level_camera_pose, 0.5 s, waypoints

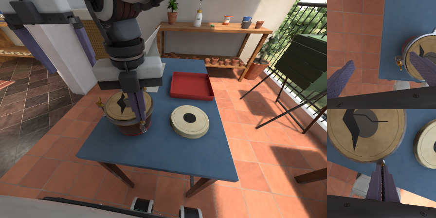R -69 255 217, 0 100 0, 99 0 12, 3. L -297 165 349, 0 100 0, 100 0 9, 128. Base. Head 8 46. Camera 406, 0 72 69, 100 0 0
R483564304500600500599500512003 L426541337500600500600500509128 B500500500 E500500

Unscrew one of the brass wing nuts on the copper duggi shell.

R483564304500600500570500571043
